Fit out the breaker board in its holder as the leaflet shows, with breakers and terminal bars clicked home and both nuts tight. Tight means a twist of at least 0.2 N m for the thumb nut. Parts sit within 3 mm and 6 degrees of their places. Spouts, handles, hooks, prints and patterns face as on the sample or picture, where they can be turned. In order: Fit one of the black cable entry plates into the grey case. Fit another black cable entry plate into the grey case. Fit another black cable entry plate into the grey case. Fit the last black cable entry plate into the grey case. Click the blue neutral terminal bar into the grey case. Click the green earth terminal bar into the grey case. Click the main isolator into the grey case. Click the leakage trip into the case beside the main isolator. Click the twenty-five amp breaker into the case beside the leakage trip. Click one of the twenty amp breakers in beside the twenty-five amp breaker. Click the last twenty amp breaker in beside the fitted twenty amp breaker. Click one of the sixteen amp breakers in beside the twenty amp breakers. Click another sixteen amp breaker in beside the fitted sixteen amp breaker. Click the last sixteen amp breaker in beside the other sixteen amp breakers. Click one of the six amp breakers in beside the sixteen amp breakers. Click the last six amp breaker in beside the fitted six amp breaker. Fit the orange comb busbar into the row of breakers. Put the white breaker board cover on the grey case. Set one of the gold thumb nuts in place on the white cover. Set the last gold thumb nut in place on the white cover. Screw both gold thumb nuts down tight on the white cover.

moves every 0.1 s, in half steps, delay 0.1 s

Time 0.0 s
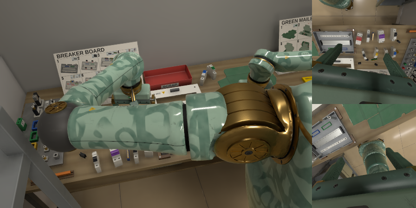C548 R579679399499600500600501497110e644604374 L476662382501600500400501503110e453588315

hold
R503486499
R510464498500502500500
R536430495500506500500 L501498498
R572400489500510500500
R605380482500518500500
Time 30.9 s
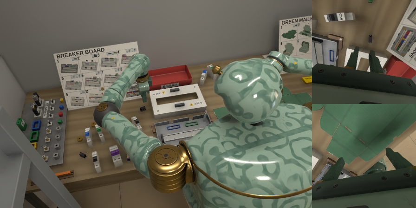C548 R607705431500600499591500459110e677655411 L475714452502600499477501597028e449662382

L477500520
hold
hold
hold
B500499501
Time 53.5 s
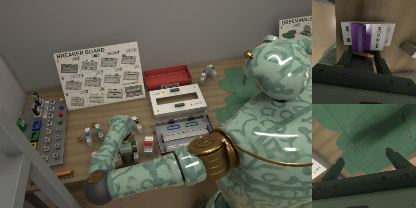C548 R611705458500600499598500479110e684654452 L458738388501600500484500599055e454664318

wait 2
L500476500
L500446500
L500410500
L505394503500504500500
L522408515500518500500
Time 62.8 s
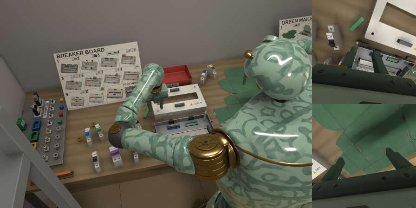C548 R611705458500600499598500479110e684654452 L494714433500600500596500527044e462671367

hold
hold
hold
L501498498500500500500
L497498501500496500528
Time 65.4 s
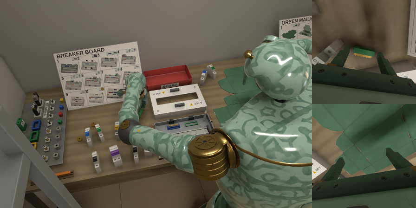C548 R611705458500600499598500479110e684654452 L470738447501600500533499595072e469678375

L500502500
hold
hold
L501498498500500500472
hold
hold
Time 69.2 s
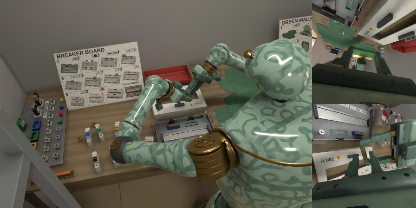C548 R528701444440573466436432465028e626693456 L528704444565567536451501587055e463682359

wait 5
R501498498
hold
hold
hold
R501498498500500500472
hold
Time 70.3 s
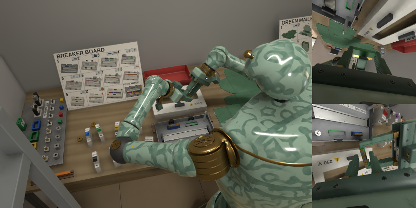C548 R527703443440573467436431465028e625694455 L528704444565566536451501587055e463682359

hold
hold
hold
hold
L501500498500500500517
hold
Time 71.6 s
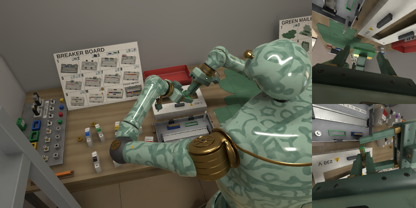C548 R527703443440573466436431465011e625694455 L526702443565567536451501587072e462681358

R501498498501498498500 L459464471500502504500
R504500493505486494500 L438484441498512526500
R507502486511470487500 L419510407496522549500
R511504477520448477500 L412524392492530558500
R516504468528430469500 L413528395488532556500
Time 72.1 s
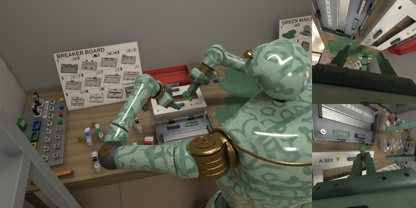C548 R528703441450578462438438452011e623690457 L511700428551581529461491592072e456673348

R519506460537422469500 L419532402485530553500
R519514456542420474500e429418508 L422534408485530548500
R517542457545420482500 L430536415485528544500
R513572464546420489500 L436536422483526539500
R508592475544428497500 L442534432483524534500
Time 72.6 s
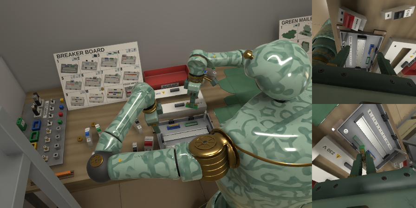C548 R532711430495597477481476405011e606669461 L491709404517598510491491599072e452664334

R505598485538438501500 L449528440484522528500
R502580492524460501500 L470518461489514517500
R502554496511482501500
R501526498504494502500
hold
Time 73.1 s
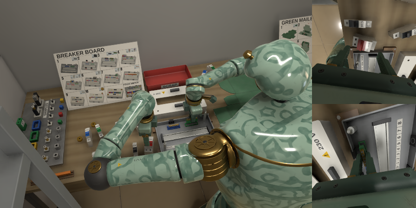C548 R533731427500600500520500402011e599670458 L482714394501600500505500600072e452663328

R501498498
hold
R501500498
R501508498499502502500
R500518500
R502524501499502502500
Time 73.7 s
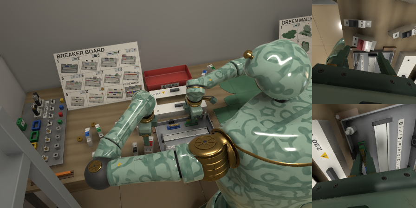C548 R533732427499600500520500402011e599671458 L482714395501600500504500600072e452663328

R500526500
R500522500
R501516498
R501520498
R503524499
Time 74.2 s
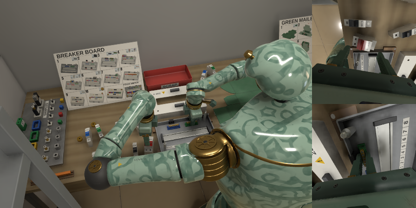C548 R533736427498600499519500402011e600674457 L483714394501600500504500600072e452663328

R501524498
R501520498e503520495
R501510498
R501498498
R501496498
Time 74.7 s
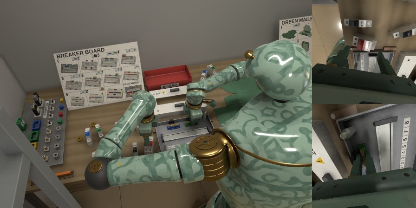C548 R533737427498600500519500402011e600675457 L483714394501600500504500600072e452663328

hold
R501494498
hold
R501494498498500499510
R501494498498500499507
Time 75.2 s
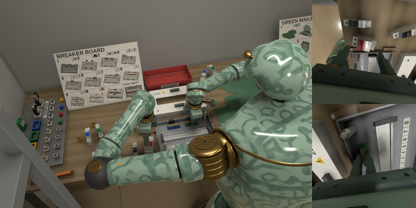C548 R533737427498600500519500402011e600675457 L482714395501600500504500600072e452663328

hold
hold
L500500500
hold
hold
R506478501 L500506500499500502492
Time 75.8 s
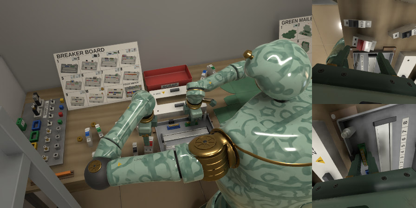C548 R533736427499600499519499402018e600675457 L482714395501600500504500600072e452663328

R515452505 L500514500
R547416518 L501518498
R582392529 L501516498
R609384538 L503510499
R624398543e618440540
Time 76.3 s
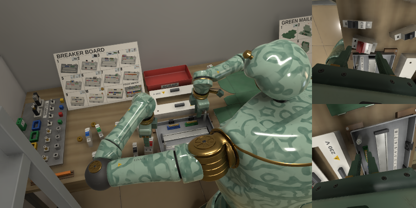C548 R545717432498600499519500402018e614661466 L482717395501600500504500600064e452664328

R629434545e630460526
R628468547500500496500e636476513
R629490545
R629496545
R629500545
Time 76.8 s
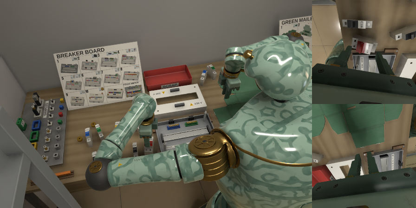C548 R574705443499600500519500402018e643655469 L482718395501600500504500600064e452664328

R623500545
R595500533
R565500523
R534502512
hold
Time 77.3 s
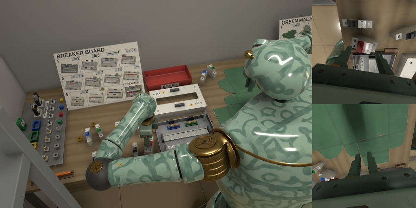C548 R602705453499600499519500402018e675652459 L482718394501600500504500600064e452664328

R503500499
hold
L500500500
L500508500
L500520500503500499500
L500532500
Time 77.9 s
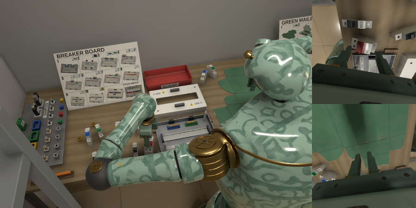C548 R603705453500600499519499402018e675652459 L482718395501600500504500600064e453665328

L501538498
L501536498
L500528500
L500516500
hold
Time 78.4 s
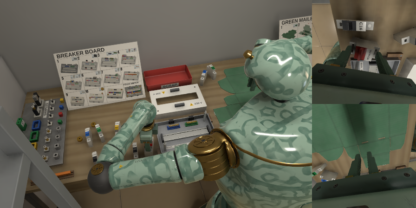C548 R602705453500600499519499402018e675652459 L482727395501600501504499600064e453668327

hold
hold
L500498500500500500470
hold
hold
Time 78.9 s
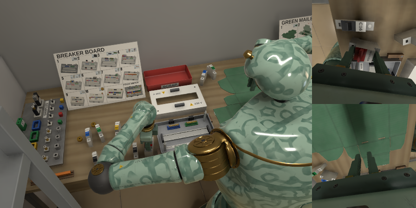C548 R602705453500600499519499402018e675652459 L482728395501600501504499600044e453669327

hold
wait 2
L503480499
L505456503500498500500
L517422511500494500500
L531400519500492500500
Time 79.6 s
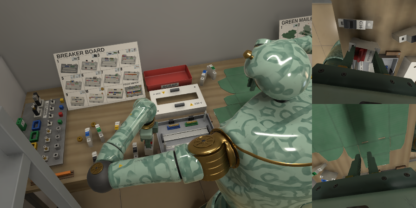C548 R602705453500600499519499402018e675652459 L483722395501600501503499600044e453667328

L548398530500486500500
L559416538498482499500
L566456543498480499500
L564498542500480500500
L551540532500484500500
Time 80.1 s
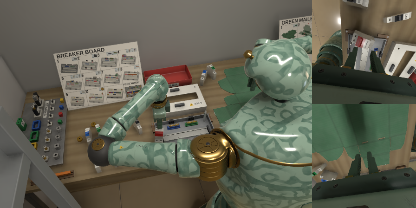C548 R603705453500600499519499402018e675652459 L497703404501600500489500599034e452658344

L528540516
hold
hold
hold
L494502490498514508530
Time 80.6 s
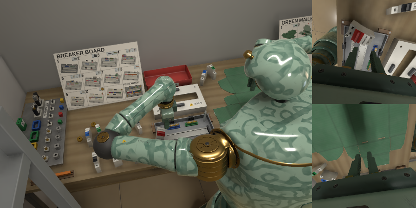C548 R602705453500600499519499402018e675652459 L502709407501600500484500599034e455662352

L485506481495528515500
L478510476492536521500
L478516476494536522500
L484526483495524515500
L488534492
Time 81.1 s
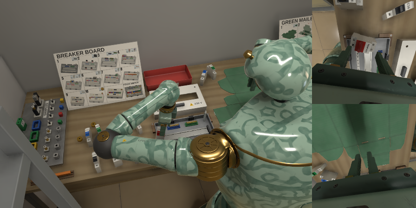C548 R603705453500600499519499402018e675652459 L497712402486599498509504600064e454662352

L492534498
L496530498
L498522499
L498514499
hold
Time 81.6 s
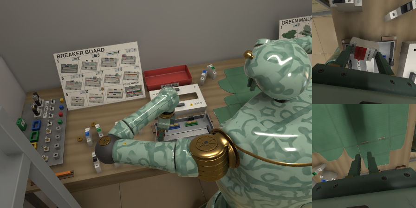C548 R603705453500600499519499402018e675652459 L496719402484599497510505599064e455667351

hold
hold
L501498498502500501470
hold
L500500500
L500500500
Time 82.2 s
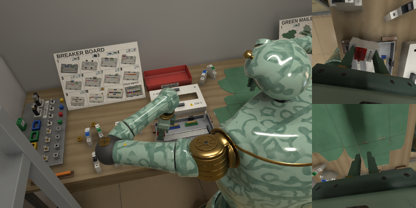C548 R603705453500600499519499402018e675652459 L496720402484599497510504599044e455667350

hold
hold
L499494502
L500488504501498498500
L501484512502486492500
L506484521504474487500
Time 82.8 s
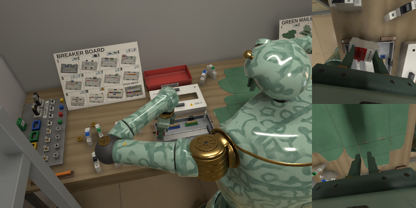C548 R602705453500600499519499402018e675652459 L496719403485599497509504600044e455667350

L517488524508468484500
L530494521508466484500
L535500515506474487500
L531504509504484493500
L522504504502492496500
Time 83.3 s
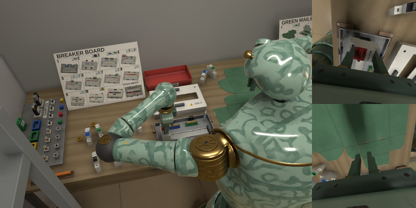C548 R602705453500600499519499402018e675652459 L502717408499600500483499599044e455667352

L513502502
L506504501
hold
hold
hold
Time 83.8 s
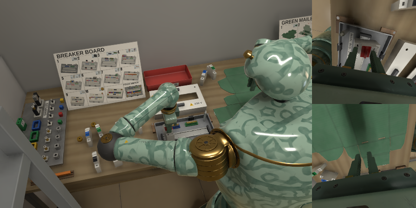C548 R602705453500600499519499402018e675652459 L504718409500600501481499598034e456668354

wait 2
L501498507490496497530
L501496516480494495500
L500496522477492493500
L499500520480494495500
L500506509487496498500
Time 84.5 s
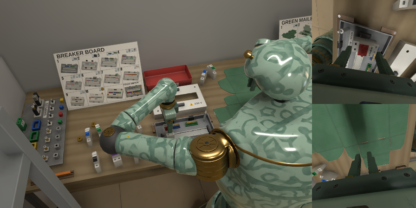C548 R603705453500600499519499402018e675652459 L504718412504599488477513596064e458665362

L500512500
L503522495
L501528494500500500500
L501526494
L502518496
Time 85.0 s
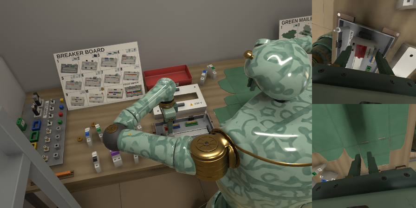C548 R602705453500600499519499402018e675652459 L504722412504599484476517596064e459668362

L501508498
L501502498
hold
hold
L500500500500500500470
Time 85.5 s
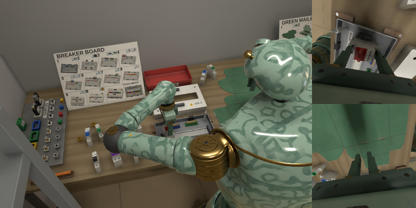C548 R602705453500600499519499402018e675652459 L504725412504599484476517596064e459669362

hold
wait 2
L501498498
hold
hold
L500492496504502500500
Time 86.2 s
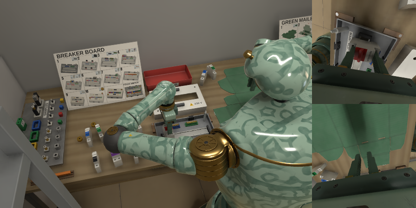C548 R602705453500600499519499402018e675652459 L504725412504599484476517596044e459670362

L499486493510504503500
L495484487516506503500
L496486485521506503500
L495490487518506504500
L497496492512504503500
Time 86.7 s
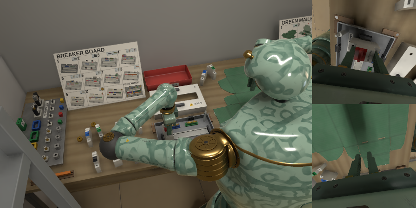C548 R602705453500600499519499402018e675652459 L503722409501600498480502598044e457669354

L500498496
hold
hold
L500498500
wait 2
L498504499
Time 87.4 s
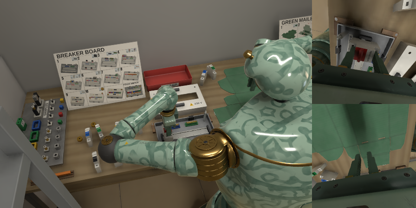C548 R602705453500600499519499402018e675652459 L503722408500600500480500598044e456670353

L496508498502502501500
L496512498
L499514497
L501516498
L500514500
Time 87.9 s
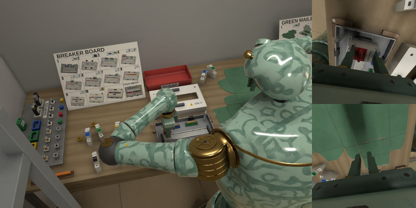C548 R602705453500600499519499402018e675652459 L503725408500600501481499598044e457671352

L500518500
L500522500
hold
L500518500
L500508500
L500496500
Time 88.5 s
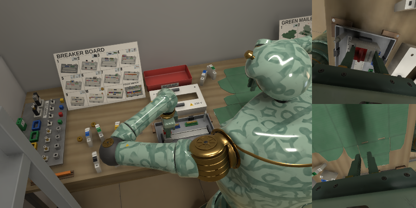C548 R603705453500600499519499402018e675652459 L503726408500600501481499598044e457672352

L500492500
hold
hold
hold
L500494500500500500519
hold
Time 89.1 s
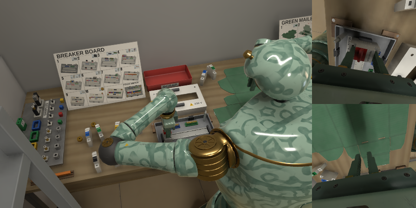C548 R602705453500600499519499402018e675652459 L503726408500600501481499598044e457672352

hold
hold
hold
L501500498
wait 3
L497480496
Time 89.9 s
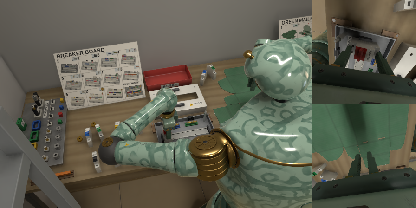C548 R602705453500600499519499402018e675652459 L503725408500600501481499598063e457671352

L487458494
L460446482500496500500
L429450467498494499500
L405468458498492499500
L390488451500490500500
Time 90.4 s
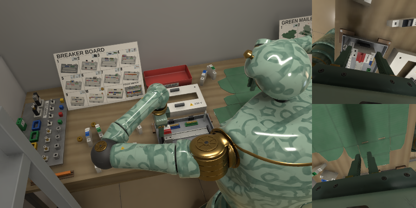C548 R602705453500600499519499402018e675652459 L489714403500600500478500598063e452663340

L385498448500488500500
L383500447500486500500
L382500449500486500500
L384498450500488500500
L398500454500492500500
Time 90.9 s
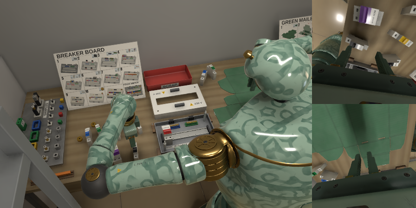C548 R603705453500600499519499402018e675652458 L461714391501600501468500595063e453659320

L415504460499494502500
L447514476
L476522490
L493520496
hold
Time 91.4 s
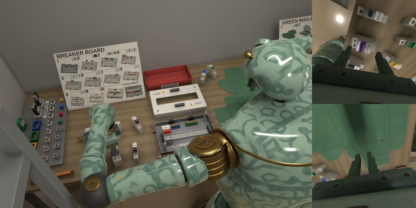C548 R602705453500600499519499402018e675652459 L446717384501600500464500593063e454657312

hold
hold
hold
L500508500
L502518501
L502530501
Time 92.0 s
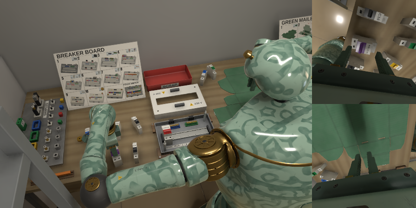C548 R602705453500600499519499402018e675652459 L446718384500600500464500593063e454657312

L503538499
L501536498
L501528498
L500516500
hold
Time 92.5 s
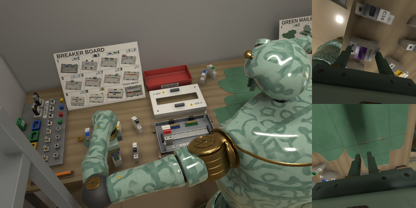C548 R602705453500600499519499402018e675652459 L446727384501600500464500593063e454659313

hold
hold
L501498498500498500460
L501498498500498500460
L500498500500500500460
L500498500500500500490
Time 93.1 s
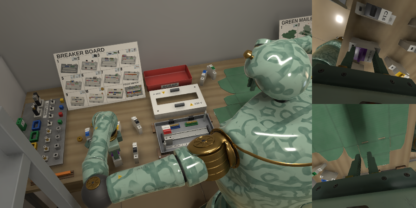C548 R602705453500600499519499402018e675652459 L446728384501600500463500593044e454660313

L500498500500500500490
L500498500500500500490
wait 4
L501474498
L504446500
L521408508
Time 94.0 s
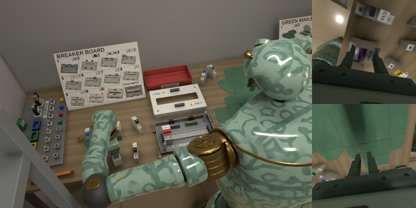C548 R602705453500600499519499402018e675652459 L446724384500600500464500593044e454659313

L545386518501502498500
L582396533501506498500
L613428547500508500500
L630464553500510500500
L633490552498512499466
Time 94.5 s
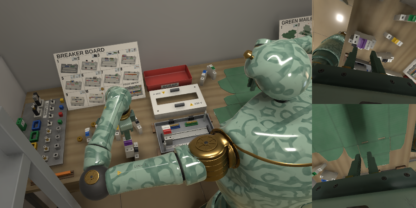C548 R603705453500600499519499402018e675652459 L465702392500600501468499595034e453656318

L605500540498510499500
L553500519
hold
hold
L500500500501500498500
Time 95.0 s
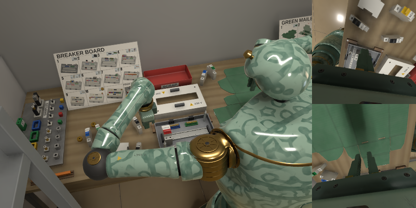C548 R602705453500600499519499402018e675652459 L482701398500600500473500596000e451658333

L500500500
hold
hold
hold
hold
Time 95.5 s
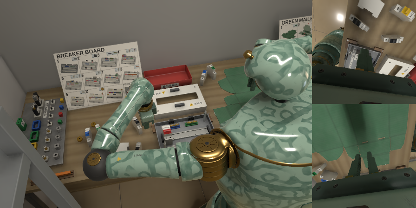C548 R602705453500600499519499402018e675652459 L482702398501600501473500596000e451658333

hold
hold
hold
L480498495500502496540
L456498490500506491540
L422500482503512481540
